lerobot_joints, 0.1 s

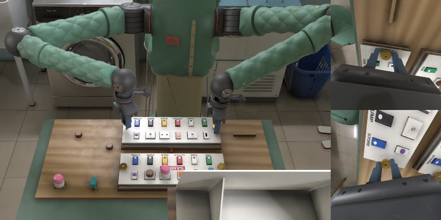R joints 104 52 -95 120 -80 91 -57, 658 -201 87, 0 0 -100, 83 56 -1, 25. L joints 128 41 -127 122 110 -68 158, 635 151 66, 0 0 -100, 100 0 0, 38. Torso joints 515. Base. Camera 1801 -3 1232, -73 -3 -68, -6 100 2
{"right_j1.pos": 103.7, "right_j2.pos": 52.0, "right_j3.pos": -95.0, "right_j4.pos": 119.6, "right_j5.pos": -80.2, "right_j6.pos": 91.0, "right_j7.pos": -56.9, "right_grip.pos": 22, "left_j1.pos": 128.5, "left_j2.pos": 40.8, "left_j3.pos": -126.8, "left_j4.pos": 122.4, "left_j5.pos": 109.8, "left_j6.pos": -68.0, "left_j7.pos": 158.4, "left_grip.pos": 35, "t1.pos": 515.4, "forward.pos": 0.0, "left.pos": 0.0, "turn_left.pos": 0.0}

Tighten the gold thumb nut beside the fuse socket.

{"right_j1.pos": 103.7, "right_j2.pos": 52.0, "right_j3.pos": -95.0, "right_j4.pos": 119.6, "right_j5.pos": -80.2, "right_j6.pos": 91.1, "right_j7.pos": -57.0, "right_grip.pos": 15, "left_j1.pos": 128.5, "left_j2.pos": 40.8, "left_j3.pos": -126.8, "left_j4.pos": 122.4, "left_j5.pos": 109.8, "left_j6.pos": -68.0, "left_j7.pos": 158.4, "left_grip.pos": 35, "t1.pos": 515.4, "forward.pos": 0.0, "left.pos": 0.0, "turn_left.pos": 0.0}
